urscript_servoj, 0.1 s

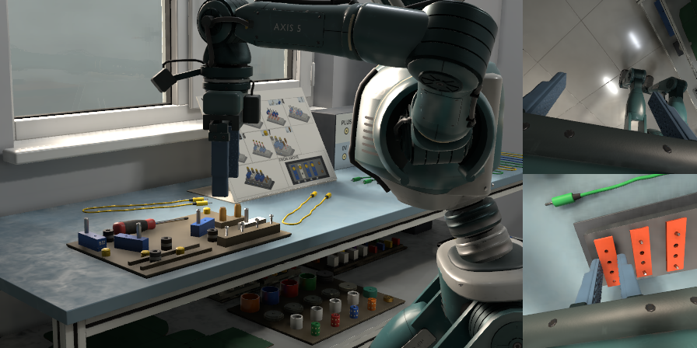R joints 98 125 -95 57 -94 88 -28, -16 -779 64, 1 0 -100, -64 -77 0, 21. L joints -5 115 21 114 119 -92 30, 348 370 259, 0 0 -100, 0 -100 0, 110. Torso joints 302. Base. Camera 223 1364 475, 7 -98 -21, -100 -8 1
servoj([1.7101, 2.1878, -1.6664, 0.9967, -1.6438, 1.5385, -0.4959]) # right
rq_move(207) # right
servoj([-0.0839, 2.0148, 0.3587, 1.9889, 2.0801, -1.6139, 0.5306]) # left
rq_move(0) # left
set_torso([0.302])
set_base([0.000, 0.000, 0.0000])

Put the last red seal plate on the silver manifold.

servoj([1.7121, 2.1894, -1.6714, 0.9933, -1.6427, 1.5345, -0.5091]) # right
rq_move(255) # right
